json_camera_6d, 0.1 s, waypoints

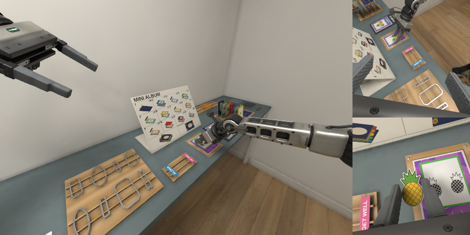R 120 114 609, -46 44 77, 73 -31 61, 31. L -223 -95 272, 76 44 48, 3 71 -70, 110. Base. Camera 1245, 0 -89 -46
{"right": {"position": [0.120, 0.114, 0.609], "rotation": [-0.505, -0.845, 0.177, 0.732, -0.310, 0.607], "gripper": 0.031}, "left": {"position": [-0.223, -0.095, 0.272], "rotation": [0.651, -0.545, -0.528, 0.031, 0.714, -0.700], "gripper": 0.110}, "base": [0.000, 0.000, 0.000]}

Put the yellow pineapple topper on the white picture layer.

{"right": {"position": [0.148, 0.102, 0.641], "rotation": [-0.535, -0.832, 0.148, 0.693, -0.331, 0.641], "gripper": 0.028}, "left": {"position": [-0.224, -0.095, 0.272], "rotation": [0.651, -0.545, -0.528, 0.031, 0.714, -0.700], "gripper": 0.110}, "base": [0.000, 0.000, -0.001]}
